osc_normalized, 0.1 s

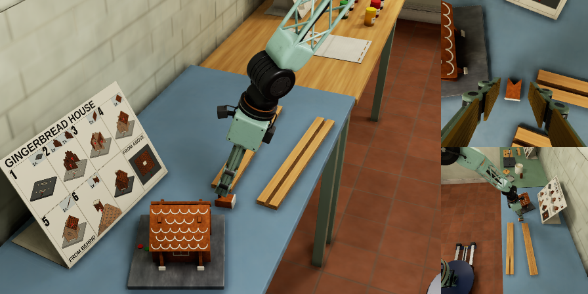R 821 427 85, 31 4 -95, 15 -99 0, 56. Base. Camera 367 1457 993, 34 -74 -58, -91 -41 -1

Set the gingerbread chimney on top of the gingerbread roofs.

[0.000, 0.000, -0.025, 0.000, 0.000, 0.000, 0.37, 0.000, 0.000, 0.000]
